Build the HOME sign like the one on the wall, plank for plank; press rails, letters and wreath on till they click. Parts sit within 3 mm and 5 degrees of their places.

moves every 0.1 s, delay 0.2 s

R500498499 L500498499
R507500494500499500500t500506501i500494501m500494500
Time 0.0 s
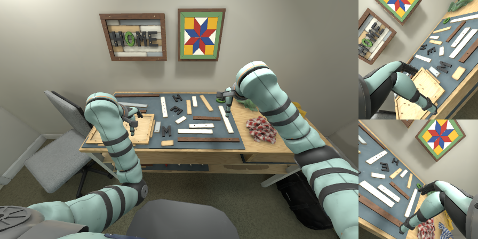C548 R549587345500600500512500599081t513490603i518589604m503590605e597584286 L454602334500600500488500401081t513510603i518411604m503410605e461618273 E507545

R518502488500498500500t500511501i500489501m500488500
R532504480500497500500t500511501i500488501m500488500
R544506473500496500500t500505500i500496500m500494500e531514464 L500498498
R551507469500496500500t500504500i500496500m500495500e530517456
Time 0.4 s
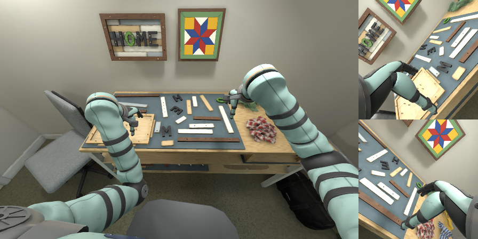C548 R554588342500600500510500600071t513497605i518580606m503582605e601585283 L454602334500600500488500401081t513510603i518411604m503410605e462618273 E507545

R553508468500496500500t500505500m500498500e528516451
R552508469500495499500t501522499i500486500m500493499e524515449 L499499499
R552508469499495499500t500504500i500499500m500499500e517514449
R551508469499496499500t500497500e511514451
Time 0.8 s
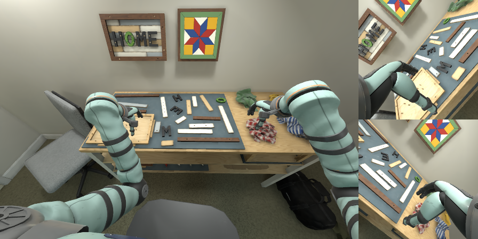C548 R577592329499600501503499600059t513504605i518575606m503576605e614592264 L454602334500600500488500401081t513510603i518411604m503410605e461618273 E507545

R549508470499496499500e506513455
R541507475499497499500e503510465
R530504482500498499500e501506476
R517502489e500503487
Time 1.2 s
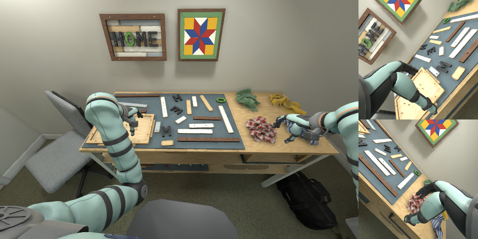C548 R599596316500600500496500600056t513505605i518574606m503575605e619598242 L454602334500600500488500401081t513510603i518411604m503410605e461618274 E507545

Re500501496
R500498499499500500500
hold
hold
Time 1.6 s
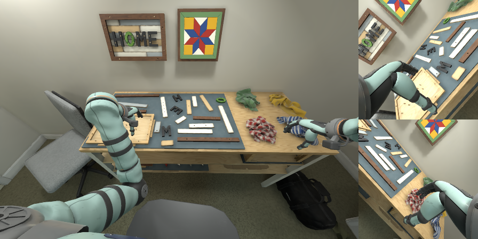C548 R605597312500600500494500600058t513504605i518574606m503575605e619600235 L454602334500600500488500401081t513510603i518411604m503410605e461618274 E507545

R499499499
L497499500501500500500
L493500502502500500500
L488500504502500500500e475505500
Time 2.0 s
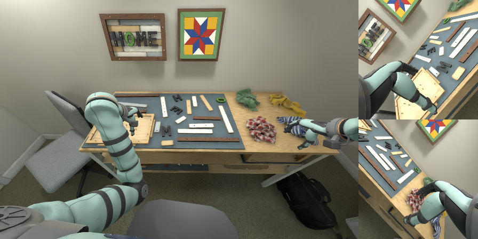C548 R606597312500600500494500600058t513504605i518575606m503575605e620600235 L454602334500600500488500401081t513510603i518411604m503410605e461618274 E507545

L485500506503500500500e467505500
L482501506504500500500e458506499
L479501506504501500500e451504497
L477501506504501500500e444500494
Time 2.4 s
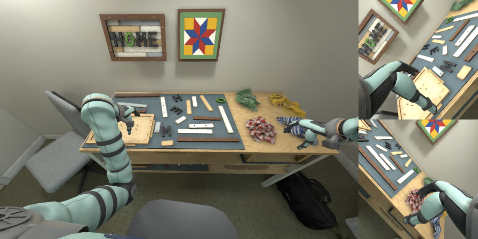C548 R606597312500600500494500600058t513504605i518575606m503575605e620600235 L449603337499600504488504401081t513510603i518411604m503410605e451620274 E507545

L476500505504502500500e437496490
L475500503504503500500e433490487
L474500501503504500500e430482484
L474499499502504501500e430473482
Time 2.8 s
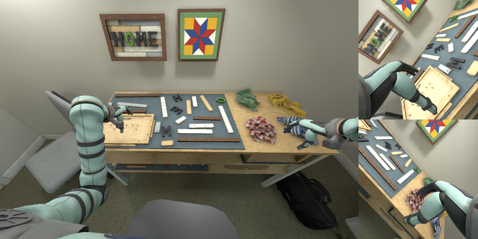C548 R606597312500600500494500600058t513504605i518575606m503575605e620600235 L439604340499600510486510401081t513510603i518411604m503410605e426620271 E507545

L475498498501505501500e433464480
L478497496500505500500e437455479
L480496493499504500500e443447479
L482495492498504500500e451441480
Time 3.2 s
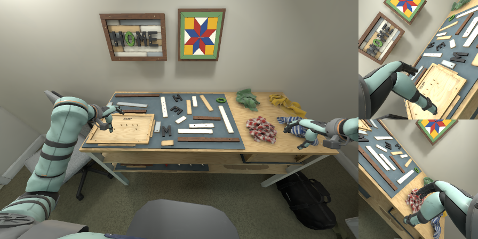C548 R606597312500600500494500600058t513504605i518575606m503575605e620600235 L429604340498599512479511403081t513510603i518411604m503410605e396609263 E507545

L484494493497504499500e461436483
L486493493496503499500e470434487
L489493493496502499500e479433491
R500499499 L492492494497502499500e488436495
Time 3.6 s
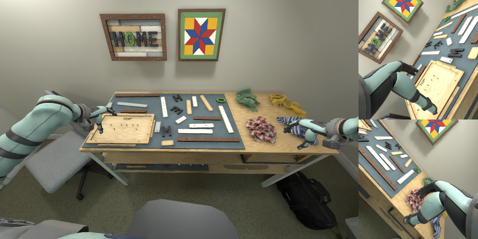C548 R606597313500600500494500600058t513504605i518575606m503575605e620600235 L421602337499600508473507404081t513510603i518411604m503410605e374583255 E507545

L494492496497501499500e494441497
L496492497e500446499
L498492497498500500500e504453502
L500494498498500500500e506462504
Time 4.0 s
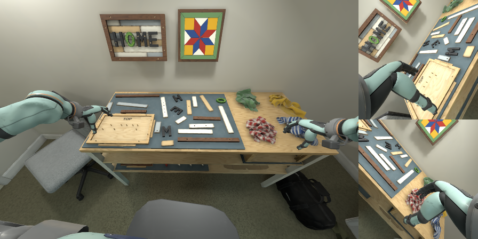C548 R606597313500600500494500600058t513504605i518575606m503575605e620600235 L417600335500600503471503404081t513510603i518411604m503410605e367555252 E507545

L500494499e507468503
L499495499499500500500e506477503
Le505486503
L500497499
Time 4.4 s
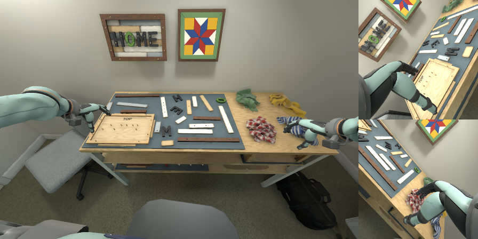C548 R606597313500600500494500600058t513504605i518575606m503575605e620600235 L417598335500600500471500404081t513510603i518411604m503410605e370536253 E507545

hold
hold
hold
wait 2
B506503502
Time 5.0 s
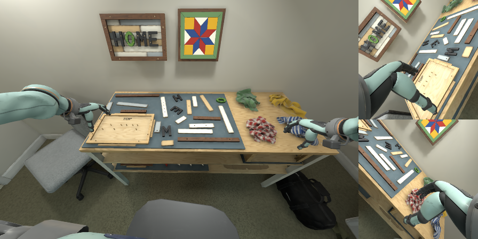C548 R606597312500600500494500600058t513504605i518575606m503575605e620600235 L417597335500600500471500404081t513510603i518411604m503410605e371532254 E507545

B517509506
B529516511
B539522515
L496504509499500499500 B546526517
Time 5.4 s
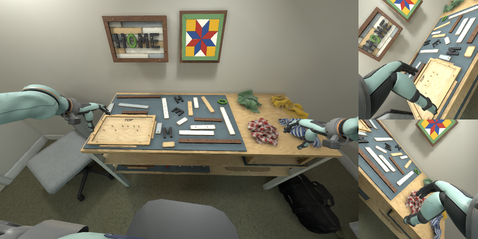C548 R605597313500600501494499600058t513504605i518575606m503575605e619600236 L417596336499600501471501404081t513510603i518411604m503410605e370532256 E507545

B550528518
B550528518
B546525517
B539521515
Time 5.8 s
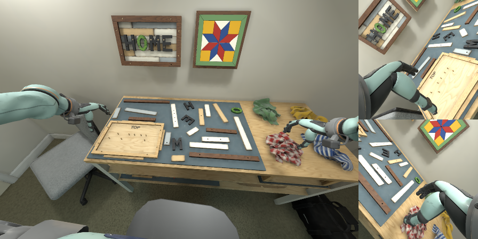C548 R606597312500600499494501600058t513504605i518575606m503575605e622600231 L417598335500600500471500404081t513510603i518411604m503410605e373532251 E507545

B529517511
B518510506
hold
hold
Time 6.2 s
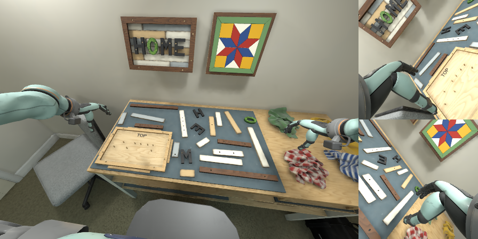C548 R606597311500600499494501600058t513504605i518575606m503575605e621600231 L418598334500600499471500404081t513510603i518411604m503410605e372532251 E507545

B500500500
R501503499e515484491 L500501497e500504501
R499511504e533464477 L498513502e498519500
R499519504499500500500e535457474 L498521503499500500500e495536500
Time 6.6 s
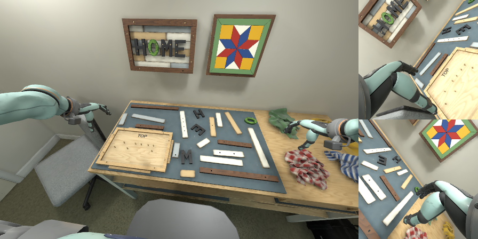C548 R605597312500600500494500600058t513504605i518575606m503575605e620600236 L417597335500600500471500404081t513510603i518411604m503410605e370533255 E507545

R499522501e527459479 L499523502e495539500
R500521499e518463484 L500520500e496538500
R500516497e512466490 L501516498e496536498
R500508497e507468494 L501509497e497532497
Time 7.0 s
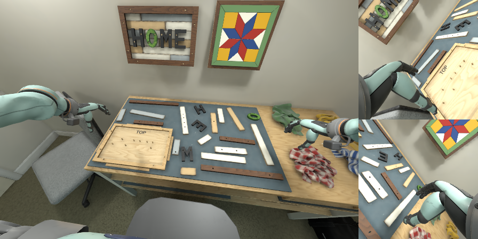C550 R606598309500600499495501600058t513504605i518575606m503575605e633575221 L417598332500600499471499404081t513510603i518411604m503410605e369536250 E507545

R500501498501500500500e503473496 L500501498
Re500485499
hold
hold
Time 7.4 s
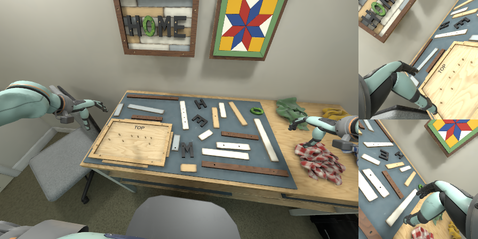C551 R605594306501600500494500600058t513504605i518575606m503575605e636554216 L416595329500600499471499404081t513510603i518411604m503410605e367543246 E507545

hold
E498495
E491476
E481450
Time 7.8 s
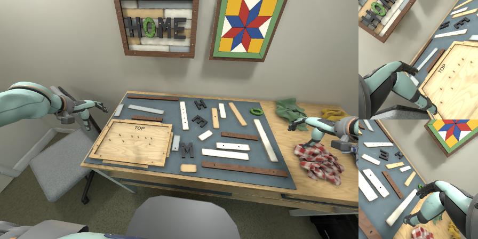C551 R605595307500600500494500600058t513504605i518575606m503575605e636554216 L416596329500600499471499404081t513510603i518411604m503410605e367543247 E507545

E474434
E476438
R500499499 E484460
hold
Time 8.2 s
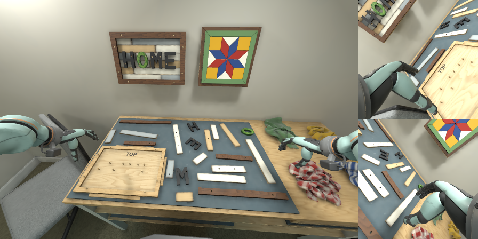C539 R599600313500600500487500599058t513504605i518575606m503575605e637558225 L409600320500600499479499402081t513510603i518411604m503410605e366547234 E502533

hold
hold
hold
hold
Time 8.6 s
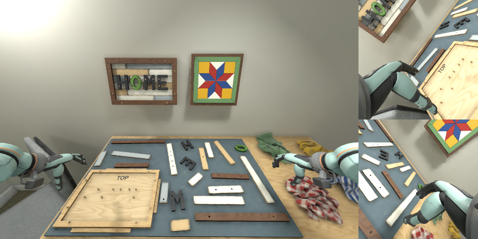C533 R595602316500600500483500598058t513504605i518575606m503575605e637561229 L405602315500600499483499401081t513510603i518411604m503410605e366549228 E500527

hold
L504505509501500500500t500497501i500503501m500504500e503486514
L505511519501499500500t500491501i500509501m500509500e503491525
L505516530t500488501i500511501m500512500e498534530
L511523541501499499500t500488500i500512500m500512500
L515527548t500489500i500511500m500512500
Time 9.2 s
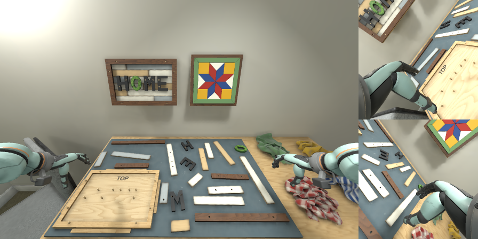C533 R595602316500600500483500598058t513504605i518575606m503575605e637560230 L406605320500600500484500401080t513507604i518415605m503414605e367547234 E500527

Re499505500 L516529550501499500500t500495500i500503500m500502500
L517529550502499501500t501478498i500514499m500508499
L517529551t500497500i500502500m500503500
L516529551502499500500t501483498i500511499m500508499
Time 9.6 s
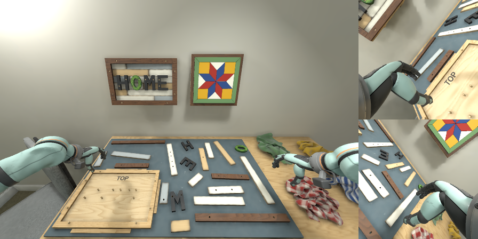C533 R595602316501600500483500598058t513504605i518575606m503575605e637560229 L412617340501600500485500401054t513494605i518428606m504427605e371573253 E500527

L515530550502498500500t499507500i500496500m500500501
L513530547m500499500
L511529543
L509525533502499500500t500505500
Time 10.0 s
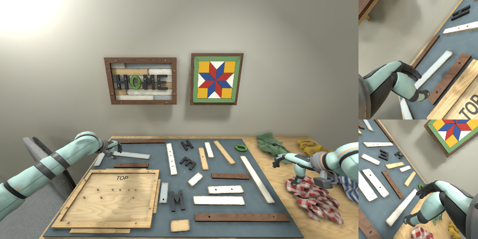C533 R595601315500600500483500598058t513504605i518575606m503575605e636560229 L419630363501600501486501401034t513481604i518436605m504433605e386587272 E500527

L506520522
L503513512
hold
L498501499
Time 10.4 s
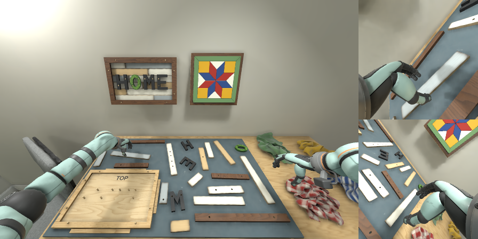C533 R595601315500600500483500598058t513504605i518575606m503575605e636560228 L424641379501600502486502401047t512490604i518430605m503431605e401591283 E500527

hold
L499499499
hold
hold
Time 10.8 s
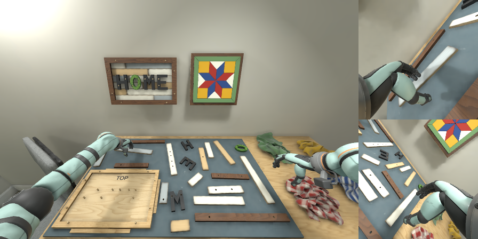C533 R595601315500600500483500598058t513504605i518575606m503575605e637560228 L424643380501600503487503401048t513491604i518430605m503431605e403592285 E500527

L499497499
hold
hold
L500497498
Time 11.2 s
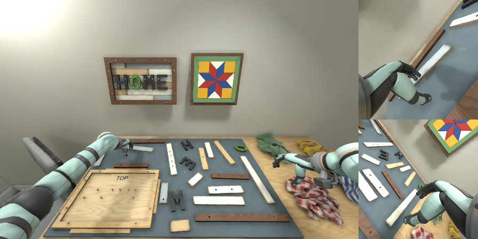C533 R595601315500600500483500598058t513504605i518575606m503575605e636560228 L424643380501600503487503401048t513491604i518430605m503431605e403592284 E500527

L503490494500499500500
L507483488500497500500
L514486478500495500500
L521493469499493500500
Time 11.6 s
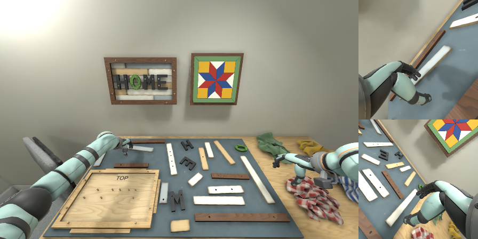C533 R595601315500600500483500598058t513504605i518575606m503575605e636560228 L425641379501600503488503401048t513491604i518430605m503431605e402592284 E500527

L524502466499493500500
L523510467499494500500
L518513475
L512512484500499500500
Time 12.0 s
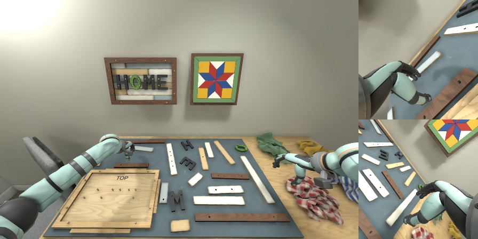C533 R595601315500600500483500598058t513504605i518575606m503575605e636560229 L433638367500600503497503400048t513491604i518430605m503431605e396595278 E500527

L505507492
hold
L500499499
L500498499
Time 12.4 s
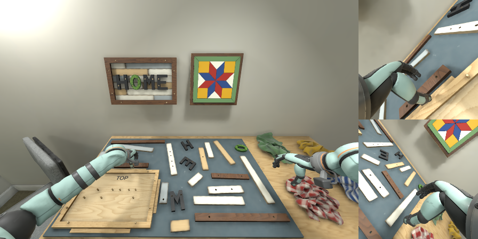C533 R595601315500600500483500598058t513504605i518575606m503575605e636560229 L439643360500600503500503400048t513491604i518430605m503430605e396599274 E500527

L499496498
L494487497
L487480494
L474488488
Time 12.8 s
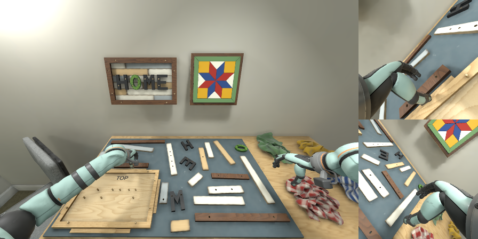C533 R595601315500600500483500598058t513504605i518575606m503575605e636560229 L438642359500600502500502400048t513491604i518430605m503431605e396599274 E500527

L463501483499500500500
L468510484
L480513490
L490509496
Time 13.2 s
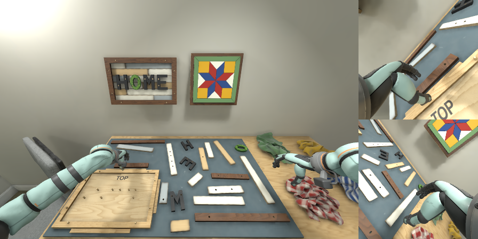C533 R595601315500600500483500598058t513504605i518575606m503575605e636560229 L426640354500600502500502400048t513491604i518430605m503430605e388596268 E500527

hold
L500499499
hold
hold
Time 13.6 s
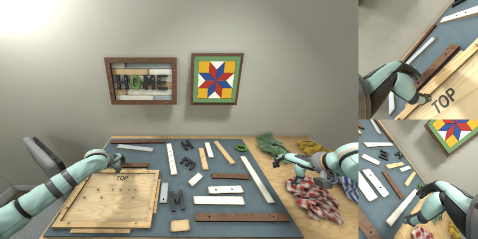C533 R595601315500600500483500598058t513504605i518575606m503575605e637560229 L423643353500600501500501400048t513491604i518430605m503430605e386596264 E500527

hold
L499500505
L499503510
L500507509501500500500
L500508506
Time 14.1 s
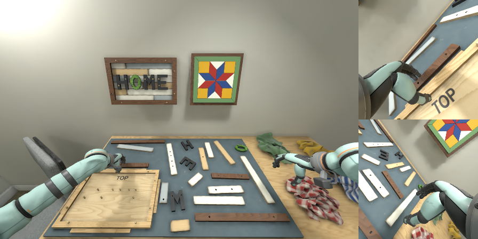C533 R595601315500600500483500598058t513504605i518575606m503575605e637560229 L423644354500600501500501400048t513491604i518430605m503430605e386596265 E500527

L499507502
L500505500
L500505502
L499505506
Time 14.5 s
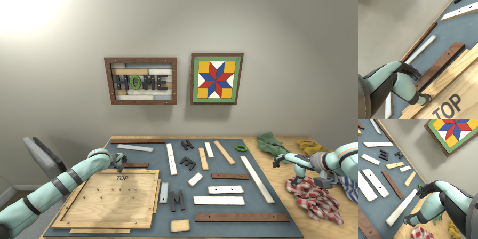C533 R595601315500600500483500598058t513504605i518575606m503575605e636560229 L422647357500600502500502400049t512492604i518430605m503430605e388597266 E500527

L499505511
L498504514t502495501
L499501510t502491501
L499498503t502489501
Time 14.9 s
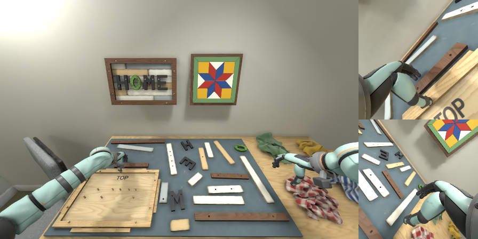C533 R595602316500600500483500598058t513504605i518575606m503575605e636560230 L422647360500600501500501400055t512498604i518430605m503430605e390598270 E500527

L499495495t502488500
L499492488t501490500
L499490486t500499500
L499491488t499503500
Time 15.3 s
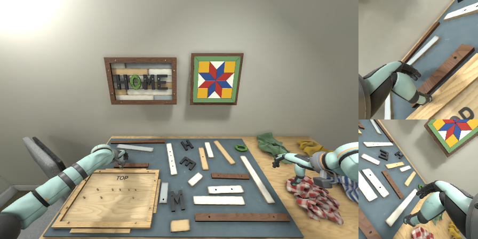C533 R595601315500600500483500598058t513504605i518575606m503575605e636560229 L423646361500600501500501400047t513490605i518430605m503430605e391597270 E500527

L500494493
Lt499503500
hold
hold
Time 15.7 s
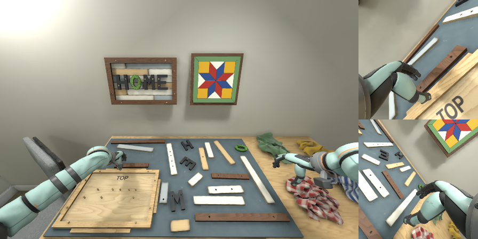C533 R595601315500600500483500598058t513504605i518575606m503575605e637560229 L423643357500600502500502400046t513489605i518430605m503430605e388596267 E500527

L497501499
L494503499
L494506499
L496508499
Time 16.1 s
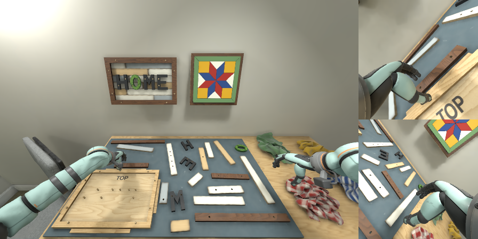C533 R595601315500600500483500598058t513504605i518575606m503575605e636560229 L422644357500600502500502400047t513490605i518430605m503430605e388596267 E500527

L498508499
L499506500
L500506502
L500506506
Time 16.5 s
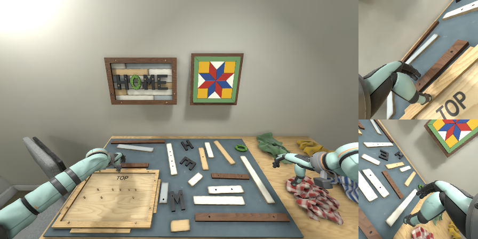C533 R595601315500600500483500598058t513504605i518575606m503575605e636560229 L420647357500600502500502400048t513491605i518430605m503430605e388597266 E500527

L499506511t500499500
L498505514t501495500
L499501510501500500500t501490500
L499498502t501488500
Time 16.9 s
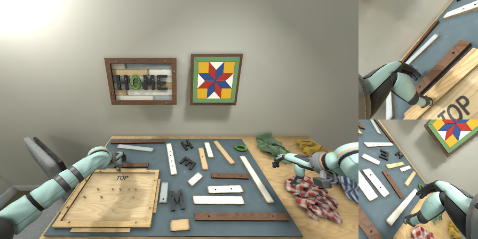C533 R595602316500600500483500598058t513504605i518575606m503575605e636560230 L420647361500600501500501400056t512499604i518430605m503430605e390597270 E500527

L499495495t501488500
L500492489t501490500
L500490487t500498500
L499491488t499503500
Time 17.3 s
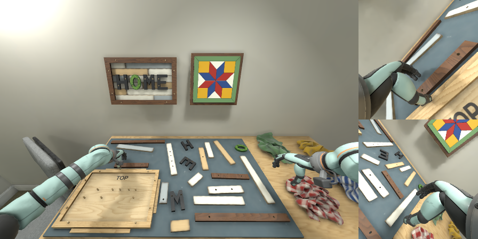C533 R595601315500600500483500598058t513504605i518575606m503575605e636560229 L420646361500600501500501400047t513490604i518430605m503430605e390596269 E500527

L500494492
hold
hold
L500499500
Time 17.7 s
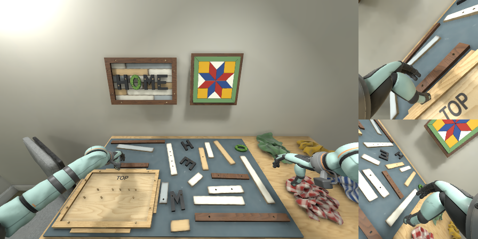C533 R595601315500600500483500598058t513504605i518575606m503575605e637560229 L420643357500600502500502400046t513489604i518430605m503430605e387596267 E500527

L500499498
L499502494
L498504490
L499506490
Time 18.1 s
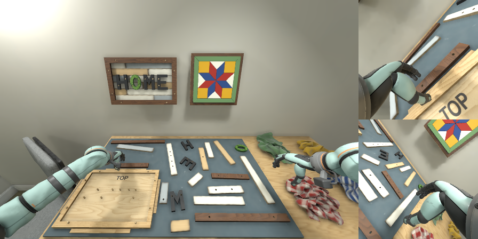C533 R595601315500600500483500598058t513504605i518575606m503575605e637560229 L420643357500600502500502400047t513490604i518430605m503430605e387596266 E500527

L499507493
L500507496
L500508498
L499506499
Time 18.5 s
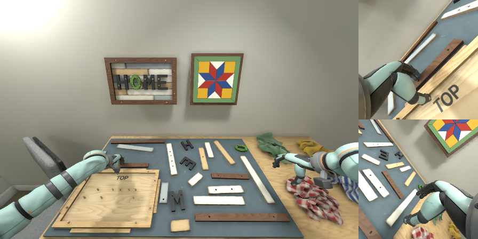C533 R595601315500600500483500598058t513504605i518575606m503575605e637560229 L420646354500600502500502400047t513490604i518430605m503430605e386597263 E500527

L499507499
L499507499
L499507499m500499501
hold
